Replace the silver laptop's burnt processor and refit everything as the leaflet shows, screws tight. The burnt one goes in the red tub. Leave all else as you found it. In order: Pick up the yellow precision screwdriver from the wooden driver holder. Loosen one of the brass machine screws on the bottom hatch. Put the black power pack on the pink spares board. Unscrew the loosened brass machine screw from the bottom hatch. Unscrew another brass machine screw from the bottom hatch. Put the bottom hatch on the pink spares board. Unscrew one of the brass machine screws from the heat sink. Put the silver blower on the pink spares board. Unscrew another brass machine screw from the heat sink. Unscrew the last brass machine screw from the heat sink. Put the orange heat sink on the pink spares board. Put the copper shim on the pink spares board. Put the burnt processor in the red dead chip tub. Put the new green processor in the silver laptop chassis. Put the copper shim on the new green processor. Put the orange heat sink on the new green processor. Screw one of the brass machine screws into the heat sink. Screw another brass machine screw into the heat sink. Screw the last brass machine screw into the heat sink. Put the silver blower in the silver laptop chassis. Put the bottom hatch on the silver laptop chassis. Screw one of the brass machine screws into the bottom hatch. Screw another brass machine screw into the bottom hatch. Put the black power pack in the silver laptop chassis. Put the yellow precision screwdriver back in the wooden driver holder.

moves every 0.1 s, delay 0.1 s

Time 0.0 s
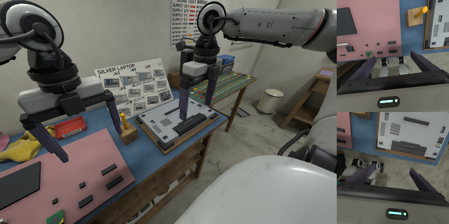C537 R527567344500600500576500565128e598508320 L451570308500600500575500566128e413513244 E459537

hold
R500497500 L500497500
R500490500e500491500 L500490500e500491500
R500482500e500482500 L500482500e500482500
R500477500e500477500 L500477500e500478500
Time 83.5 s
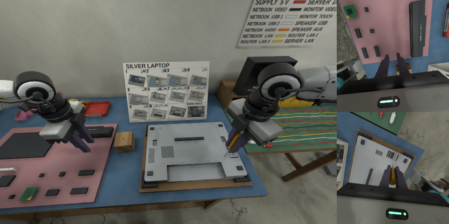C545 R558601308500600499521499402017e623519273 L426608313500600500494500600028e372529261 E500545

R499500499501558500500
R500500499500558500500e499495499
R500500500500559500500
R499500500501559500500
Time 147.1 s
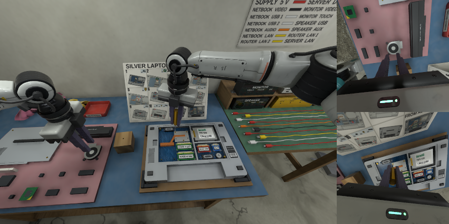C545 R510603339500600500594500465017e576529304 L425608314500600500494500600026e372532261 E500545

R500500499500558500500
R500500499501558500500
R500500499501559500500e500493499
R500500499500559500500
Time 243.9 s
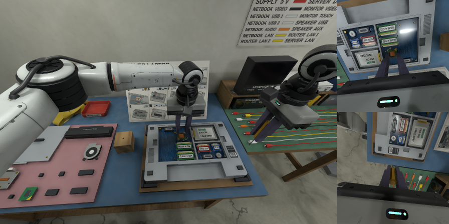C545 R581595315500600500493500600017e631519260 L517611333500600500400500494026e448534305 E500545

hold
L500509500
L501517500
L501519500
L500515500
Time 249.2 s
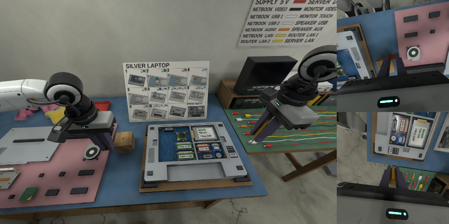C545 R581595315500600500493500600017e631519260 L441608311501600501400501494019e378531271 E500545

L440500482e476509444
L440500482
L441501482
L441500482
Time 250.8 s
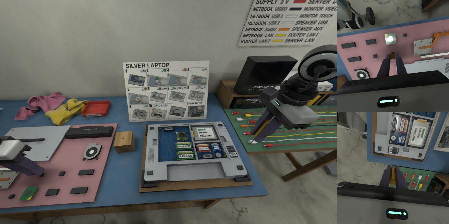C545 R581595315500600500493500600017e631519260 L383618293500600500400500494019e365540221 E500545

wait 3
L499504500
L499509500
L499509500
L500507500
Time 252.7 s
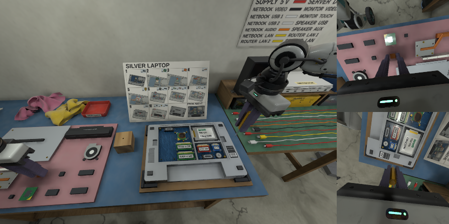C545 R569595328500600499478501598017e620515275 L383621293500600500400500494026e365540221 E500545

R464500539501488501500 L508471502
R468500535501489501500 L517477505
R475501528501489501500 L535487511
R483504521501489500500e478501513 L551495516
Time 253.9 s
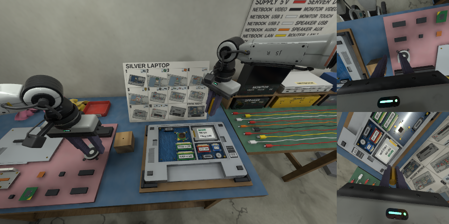C545 R549600351500600500445500583017e597518295 L437608309499600500400499494043e376531268 E500545

L560500519
L561500519
L560500518
L560500518
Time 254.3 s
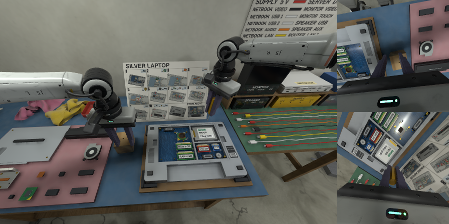C545 R549600351500600500445500583017e597518295 L463608317499600500400499494043e395529289 E500545

L560500519
L560500519
L560499519e556500516
L559499519
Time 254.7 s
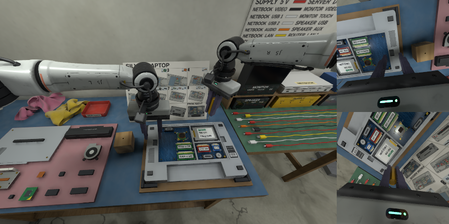C545 R549600351500600500445500583017e597518295 L490608325499600499400499494043e420530302 E500545

L554500517
L546501515
L529507510
L513513506
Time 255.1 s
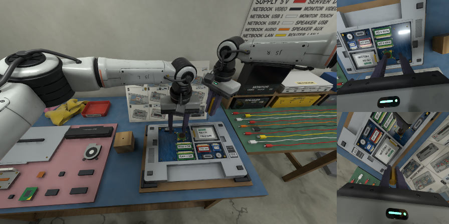C545 R549599351500600500445500583017e597518295 L511608331499600499400499494043e445531305 E500545

L502510504
L499504502
hold
hold
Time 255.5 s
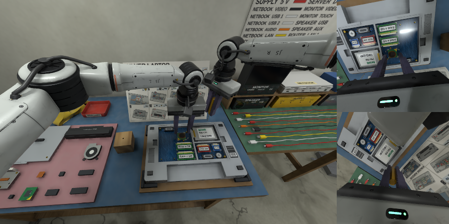C545 R549599351500600500445500583017e597518295 L517612333500600500400500494043e448534305 E500545

hold
hold
hold
R500505500 L500508500
R500510500 L500516500
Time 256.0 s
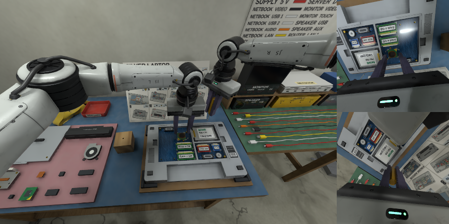C545 R549600351500600500445500583017e597518295 L517612333500600500400500494043e448534305 E500545

R500511500 L500518500
R500508500 L500515500
R500507500 L500511500
R500508500 L500508500
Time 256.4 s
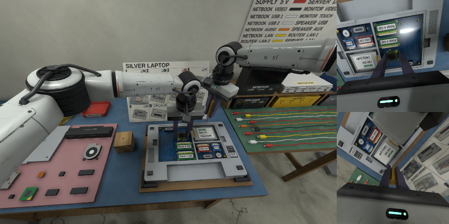C545 R549603351500600500445500583017e597519295 L517619333500600500400500494043e449537305 E500545

R500509500
L501502501
L501501501500500500460
L500501501500500500460
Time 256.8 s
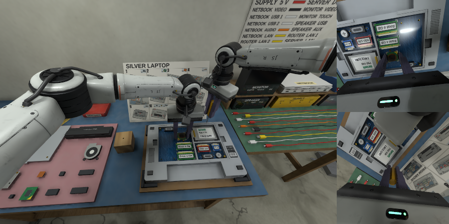C545 R549603351501600500445500583017e596519296 L517621334500600500400500494043e449538305 E500545

L500500501500500500460
L500500501499500500463
hold
L500498501
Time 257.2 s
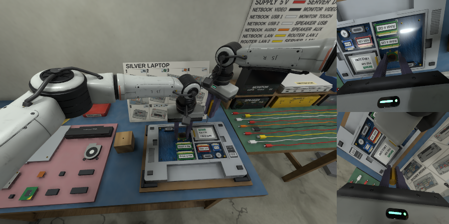C545 R549603351501600500445500583017e596519296 L517621333500600500400500494037e449539305 E500545

L500497501500500500500
L500495501
L500493501
L500492501
L500490501
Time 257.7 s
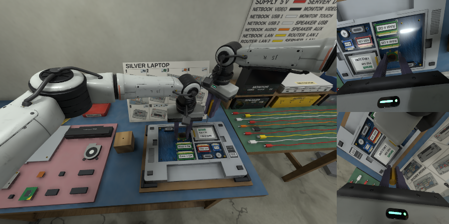C545 R549603351501600500445500583017e596519295 L517620333500600500400500494037e449538305 E500545

L500492501
L500498501
L500498501
L500497500
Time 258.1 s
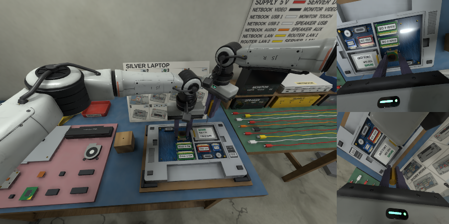C545 R549603351501600500445500583017e596519296 L517617334500600500400500494036e449537305 E500545

hold
hold
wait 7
L500501502
hold
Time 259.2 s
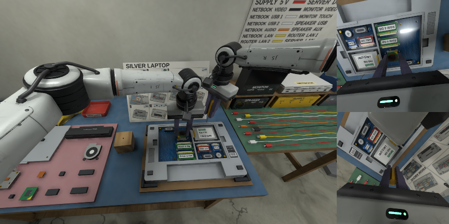C545 R549603351501600501445500583017e596519296 L517616333500600500400500494036e449536305 E500545

hold
L501501501
hold
R500508499 L500499501
R500501499 L500488501
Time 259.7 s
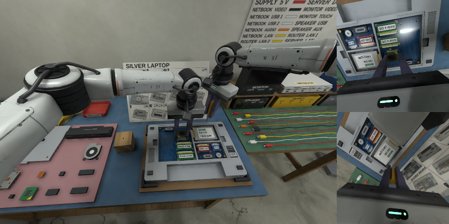C545 R549603351501600501445500583017e596519296 L517616334500600500400500494036e449536305 E500545

R501492499499501501500 L499476501
R504481495499506501500 L494473501
R510475488500511500500 L486477503
R523484474500513500500 L469486507
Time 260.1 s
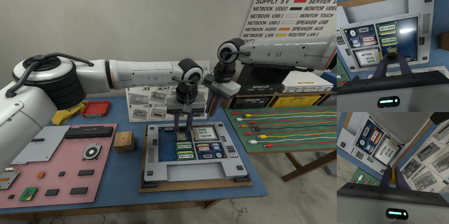C545 R549599350500600500448500586017e598518294 L516608334500600500400500494036e447532305 E500545

R537495460500514500500 L453494510
R543500453499514500500 L444498512
R543500452499514500500 L440498513
R539500455499514500500e538504456 L439498514
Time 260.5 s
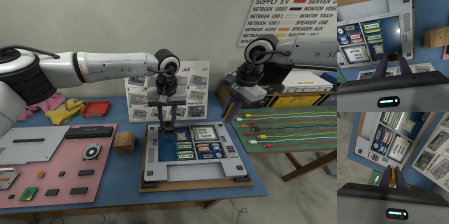C545 R563595335500600501467499594017e615515280 L498604338500600500400500494036e430529304 E500545

R535500460499513499500 L439499514
R527501469498513499500 L439499514
R520501478498513500500 L439499513
R511501489499508499500 L440499514
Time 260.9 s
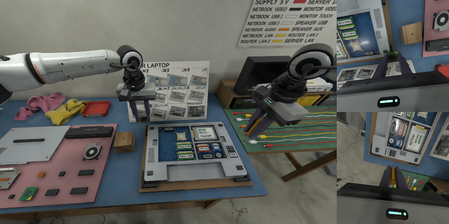C545 R578595318499600501487499599017e629518263 L471603344501600500400501494036e411530299 E500545

R504500497 L440499516501499501500e471498483
L441501519504498501500
R500500500 L442502522506497501500
L444504525508495501500
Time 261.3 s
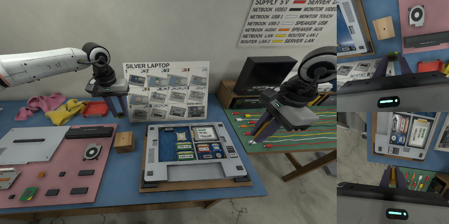C545 R581595315500600500494500600017e631519259 L445603351500600503400500493036e398530291 E500545

L445505530511494501500
L446507534515493502500
L448507536517492503500
L452507534516492504500
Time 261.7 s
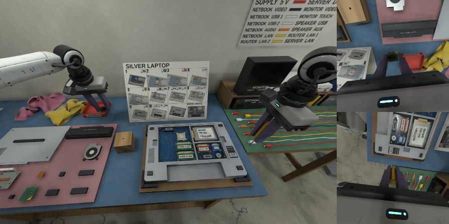C545 R581595315500600500494500600017e631519260 L420605364498598518401501485036e389533284 E500545

L459506530514493504500
L468505524511495503500
L477503517509496502500
L488501509e499499499
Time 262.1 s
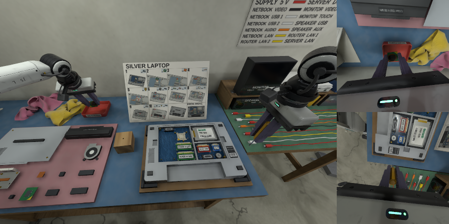C545 R581595315500600500494500600017e631519260 L402608376490593537403500475036e385536281 E500545

hold
hold
L501500500
hold
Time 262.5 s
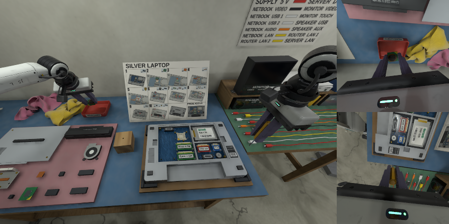C545 R581595315500600500494500600017e631519259 L399608379489591540404500473036e385535280 E500545

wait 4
L500500499
hold
hold
hold
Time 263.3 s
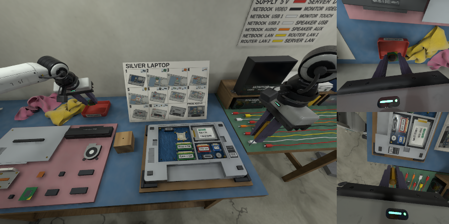C545 R581595315500600500494500600017e631519260 L399608379489591540404500473036e385535280 E500545

L500512503
L499524505
L499526506
L498522506
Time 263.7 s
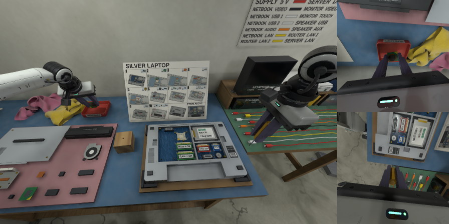C545 R581595315500600500494500600017e631519259 L399615380489591540404500473036e386537282 E500545

L499518506
L498515506
L498514506
L498513506
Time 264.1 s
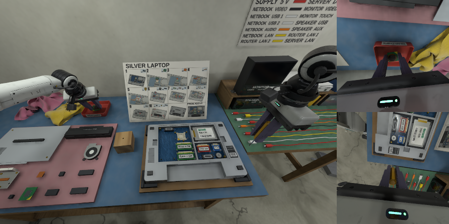C545 R581595315500600500494500600017e631519259 L398622383489591540404500473036e389541284 E500545

L499508503
L500502501
hold
hold
L500500500500500500514
